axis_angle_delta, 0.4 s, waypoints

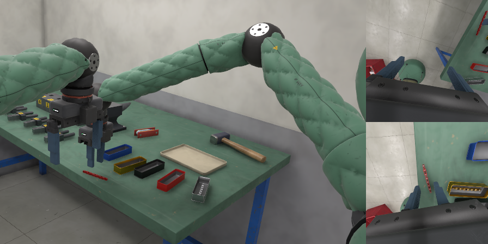R 887 -356 57, 0 0 -100, 11 -99 0, 34. L 727 -138 211, 0 0 -100, 0 -100 0, 110. Camera 171 356 540, 48 -82 -31, -84 -53 11

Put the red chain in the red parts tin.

right position: 0.2 -0.1 -4.4; rotation: -0.17 -0.18 0.97 1.1
left position: 0.0 0.0 0.0; rotation: -0.66 -0.75 -0.09 0.1
